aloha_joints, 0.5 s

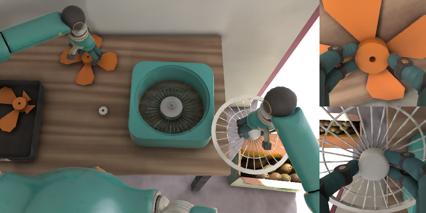R joints -42 97 82 118 -74 96 113, 340 -443 170, 0 -1 -100, -10 99 -1, 31, tips 0 -25 145, 12 23 146, -12 25 146. L joints 112 48 -83 77 -85 82 123, 596 122 31, 0 0 -100, 34 94 0, 37, tips 0 27 145, 12 -26 147, -12 -26 146. Torso joints 377. Base. Camera 22 -200 1156, 35 4 -94, 12 -99 0
[1.953, 0.846, -1.454, 1.346, -1.486, 1.425, 2.148, 0.29, 0.000, 0.027, 0.145, 0.012, -0.026, 0.147, -0.012, -0.026, 0.146, -0.739, 1.692, 1.424, 2.060, -1.285, 1.684, 1.966, 0.25, 0.000, -0.025, 0.145, 0.012, 0.023, 0.146, -0.012, 0.025, 0.146, 0.377, 0.000, 0.000, 0.000]

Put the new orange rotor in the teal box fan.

[1.968, 0.853, -1.447, 1.349, -1.476, 1.442, 2.147, 0.17, 0.000, 0.008, 0.139, 0.012, -0.010, 0.142, -0.012, -0.012, 0.142, -0.739, 1.691, 1.424, 2.060, -1.285, 1.684, 1.966, 0.13, 0.000, 0.006, 0.132, 0.012, -0.003, 0.135, -0.012, -0.004, 0.133, 0.377, 0.000, 0.000, 0.000]
